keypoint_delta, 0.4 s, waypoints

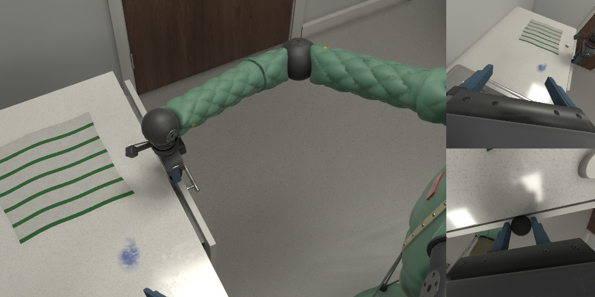R -130 1481 946, 8 100 4, -43 0 90, 42. L -187 1245 470, -59 58 57, 73 7 68, 110. Camera 1491, 0 82 57, 100 0 0

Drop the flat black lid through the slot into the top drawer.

R497518498497500506502500495 L500500500500500500500500500
